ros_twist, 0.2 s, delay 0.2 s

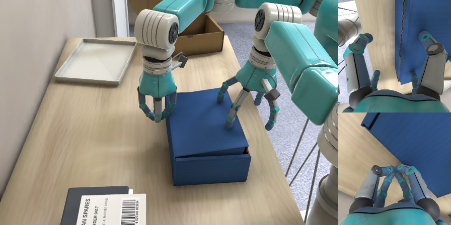R 578 -74 74, 1 -1 -100, 14 99 -1, 2, tips 0 -8 122, 7 0 122, 0 8 123, -7 0 124. L 388 -17 95, 15 -3 -99, 80 60 10, 116, tips 0 67 123, 62 0 123, 0 -62 124, -64 0 123. Base. Camera 698 552 573, -18 -77 -61, -97 23 0

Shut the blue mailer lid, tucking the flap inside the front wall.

right_twist: {linear: {x: 0.000, y: 0.000, z: 0.000}, angular: {x: 0.00, y: 0.00, z: 0.00}}
right_gripper: {position: 0.007}
right_thumb: {thumb_x: 0.000, thumb_y: 0.000, thumb_z: 0.000}
right_index: {index_x: -0.008, index_y: 0.000, index_z: 0.000}
right_middle: {middle_x: 0.000, middle_y: -0.008, middle_z: 0.003}
right_ring: {ring_x: 0.005, ring_y: 0.000, ring_z: 0.000}
left_twist: {linear: {x: -0.001, y: 0.001, z: -0.031}, angular: {x: 0.00, y: 0.02, z: 0.00}}
left_gripper: {position: 0.095}
left_thumb: {thumb_x: 0.000, thumb_y: -0.042, thumb_z: 0.004}
left_index: {index_x: -0.059, index_y: 0.000, index_z: 0.005}
left_middle: {middle_x: 0.000, middle_y: 0.061, middle_z: 0.007}
left_ring: {ring_x: 0.052, ring_y: 0.000, ring_z: 0.009}
cmd_vel: {linear: {x: 0.000, y: 0.000}, angular: {z: 0.00}}
